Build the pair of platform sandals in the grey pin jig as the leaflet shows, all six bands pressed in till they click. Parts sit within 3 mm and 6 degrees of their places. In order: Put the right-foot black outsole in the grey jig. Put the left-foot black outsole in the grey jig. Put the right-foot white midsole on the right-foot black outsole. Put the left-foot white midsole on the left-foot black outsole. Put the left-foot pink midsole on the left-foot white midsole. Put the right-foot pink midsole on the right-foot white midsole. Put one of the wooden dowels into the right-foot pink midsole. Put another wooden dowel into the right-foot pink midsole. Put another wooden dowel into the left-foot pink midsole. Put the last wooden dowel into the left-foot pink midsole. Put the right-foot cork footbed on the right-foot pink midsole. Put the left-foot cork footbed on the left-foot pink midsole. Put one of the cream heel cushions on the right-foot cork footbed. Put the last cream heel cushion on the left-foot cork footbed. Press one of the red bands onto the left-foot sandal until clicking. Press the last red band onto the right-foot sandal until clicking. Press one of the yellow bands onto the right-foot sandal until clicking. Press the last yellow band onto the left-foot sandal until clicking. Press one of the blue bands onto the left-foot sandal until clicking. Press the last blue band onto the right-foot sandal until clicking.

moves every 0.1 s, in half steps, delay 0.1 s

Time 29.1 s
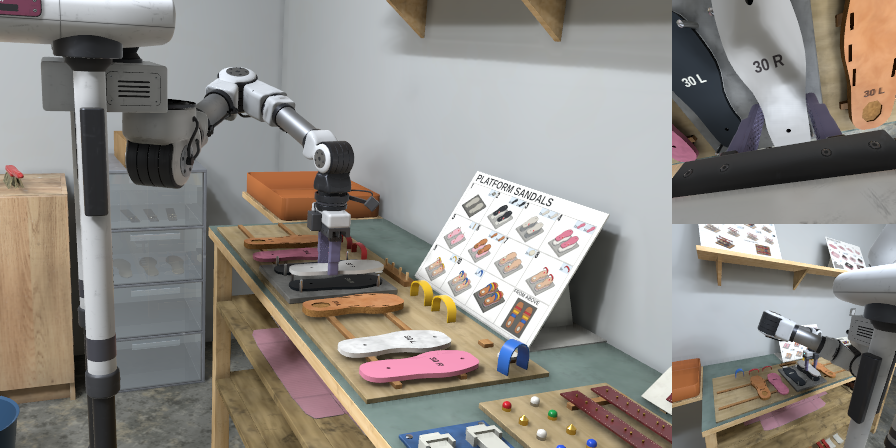C515 R499619594500600501533501406053e441533658

R501516503501498498500
R500520500
R500522500e505518504
R500522500
R500518500
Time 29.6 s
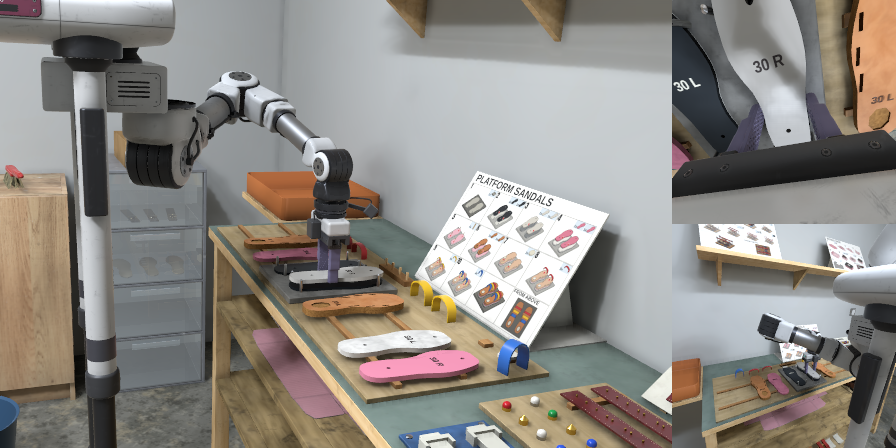C515 R499624594500600501534501406053e442536658

R500510500
hold
hold
R500500500500500500512
hold
hold
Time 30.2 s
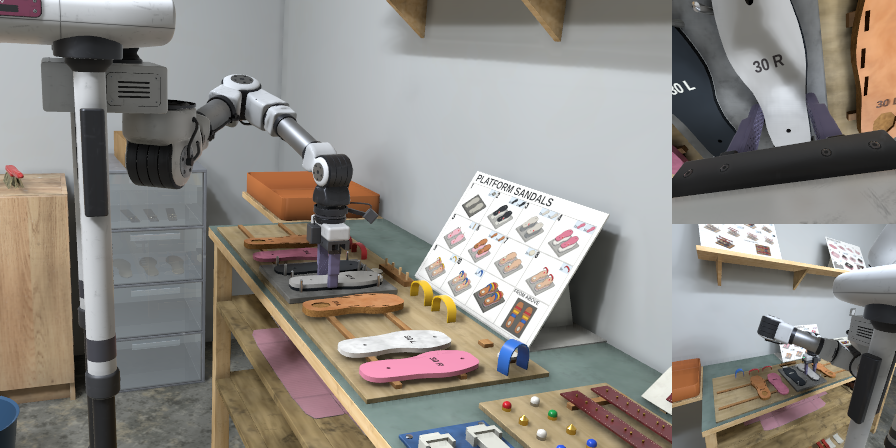C515 R499625594501600501534501406053e443538659

hold
hold
hold
R500476500
R502454494
R510448470
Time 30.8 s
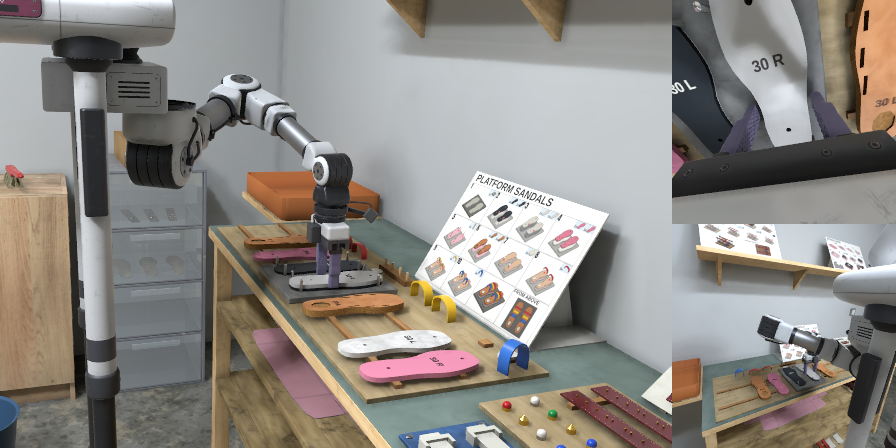C515 R499624594501600501534501406065e442537659

R519456443
R528474421497498501500e576494468
R533490410e592530471
R535498404498498499500e601538459
R533500403500498500500e597520447
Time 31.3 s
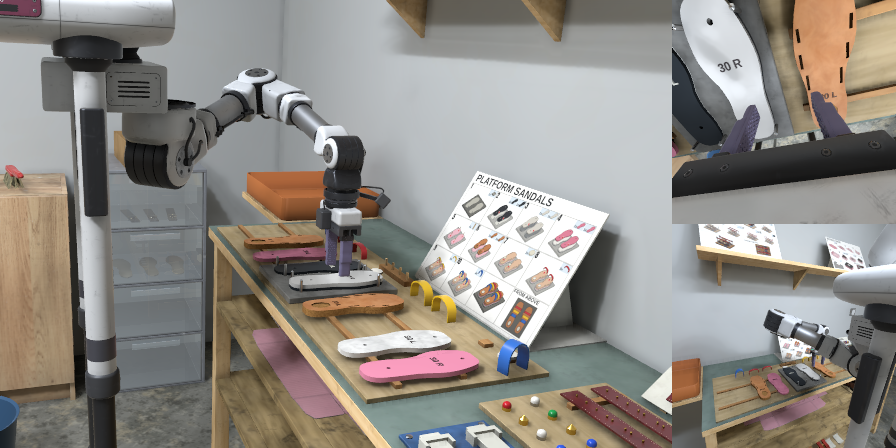C515 R505614578500600500535500406065e457535652

R533500403500496500500
R533500403
R535500404498498499500
R534500406498498499500
R532500405498498499500
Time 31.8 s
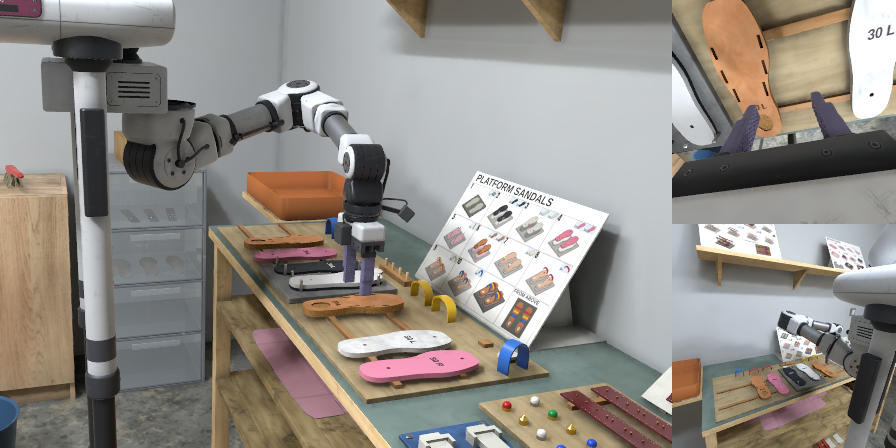C515 R514614552500600500538500407065e481537635

R532500405498498499500
R533502410498498499500
R528506421498498499500
R518512445
R510516470
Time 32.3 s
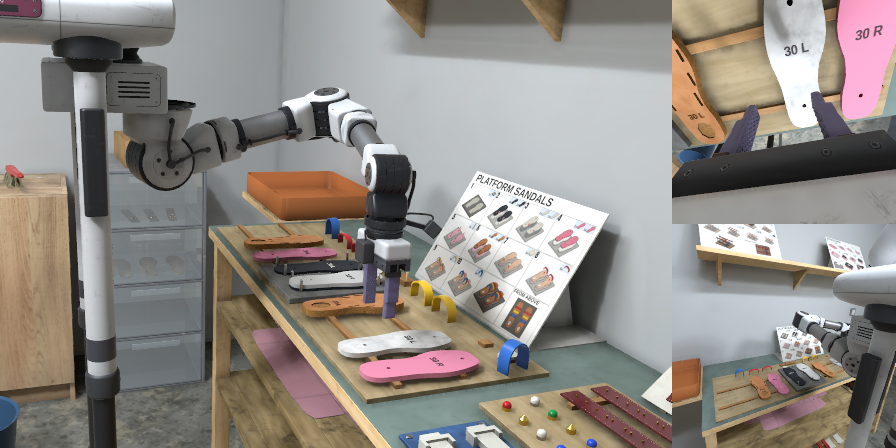C515 R522615527500600500539499408065e496540613

R505512489
hold
hold
hold
R502514501502498501500
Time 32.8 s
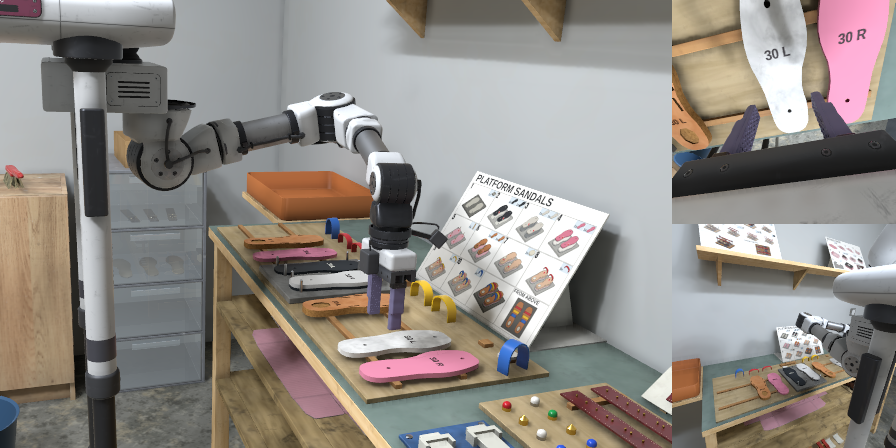C515 R524617523501600499540499408065e498541610

R504532502
R503542499
R503542499
R500534500e506522496
R499524502e504520502
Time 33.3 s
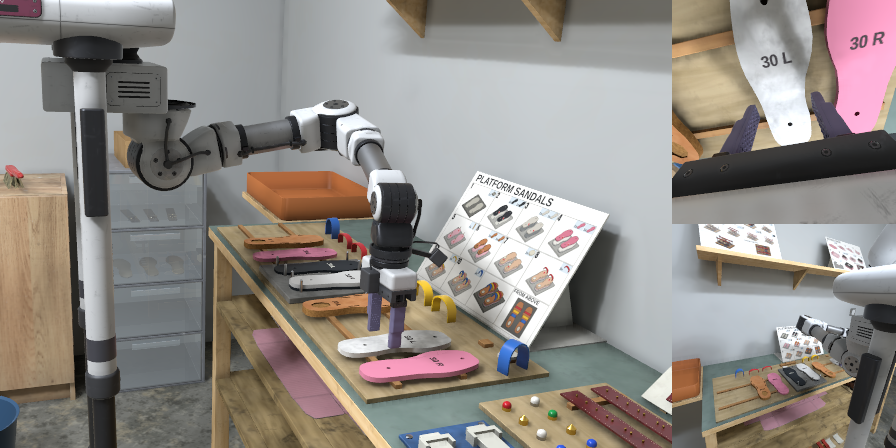C515 R524626523500600500540500408065e500545609

hold
R500504500
hold
R500500500502500501486
hold
hold
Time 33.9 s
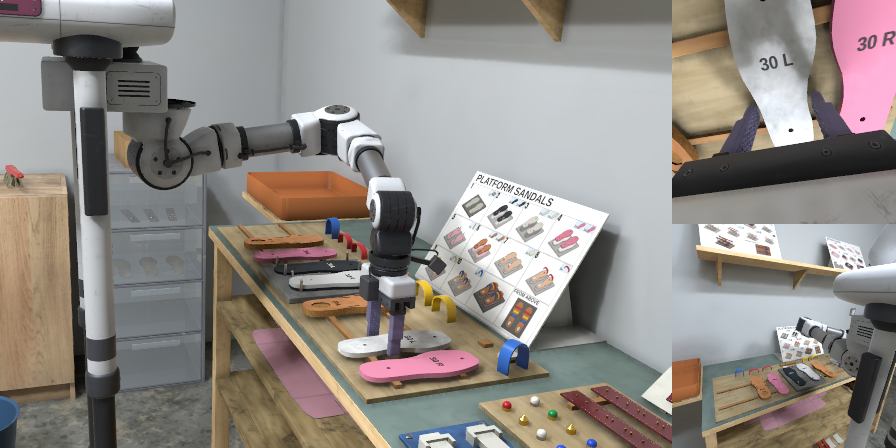C515 R524628523500600500540500408065e500547608

hold
hold
hold
hold
hold
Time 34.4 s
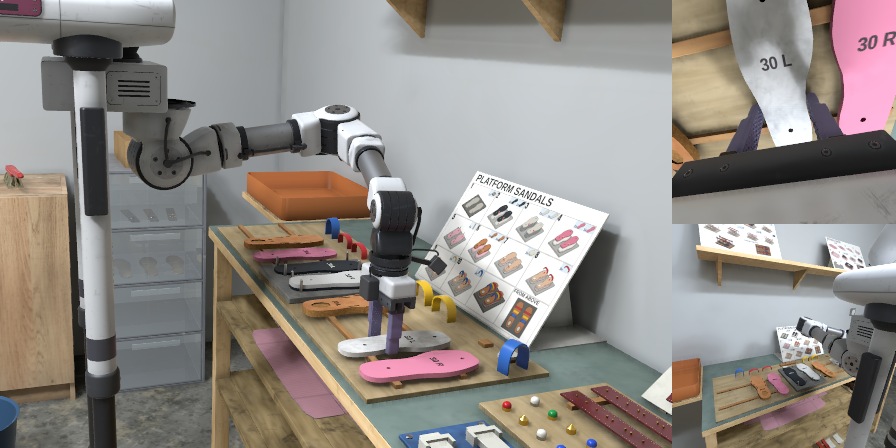C515 R524628523500600501540501408054e500547608

R499476502
R495454511
R486450540
R476460568
R468476589
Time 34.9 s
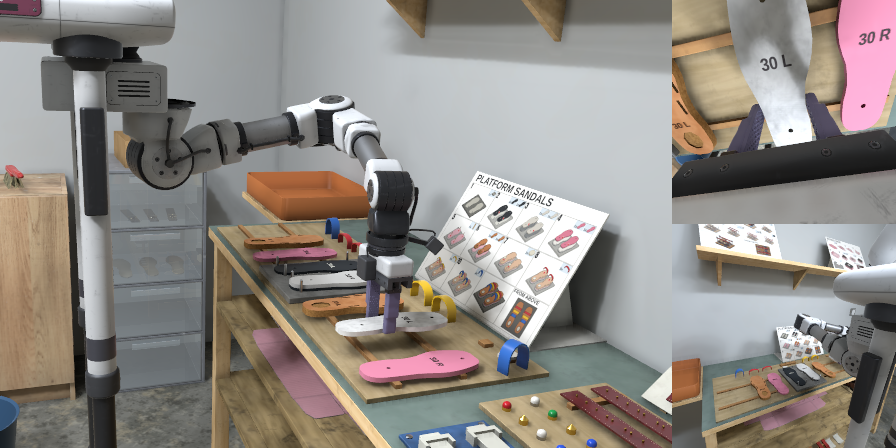C515 R522620529500600501540501409053e498543612

R463488595500500500500
R462496599
R464498600500500500500
R464498598
R464498598
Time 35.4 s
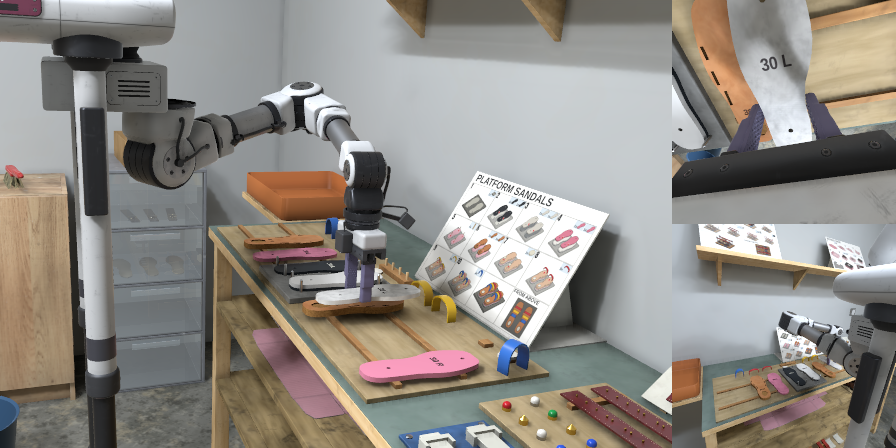C515 R513617555501600500540500409053e481538635

R464498598
R464498600
R462496599
R463496597502498501500
R464498598e391502544
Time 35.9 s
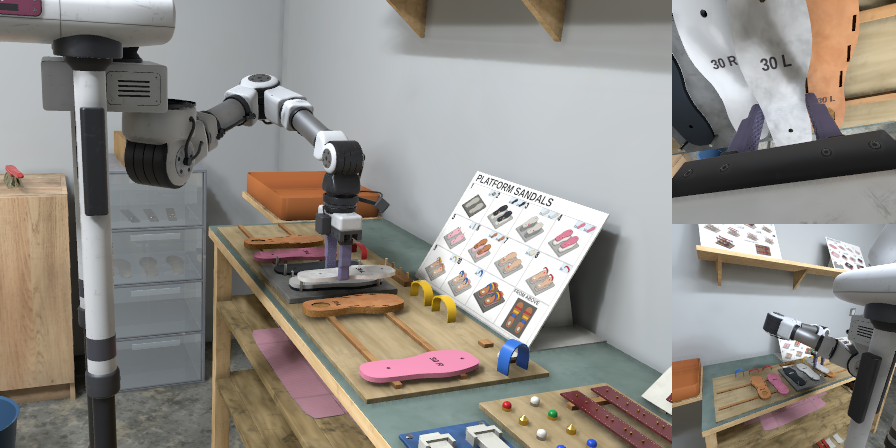C515 R503616582500600500540500409053e455536654

R464498598e390510537
R464498600e387506527
R464498598
R465500591
R469504582
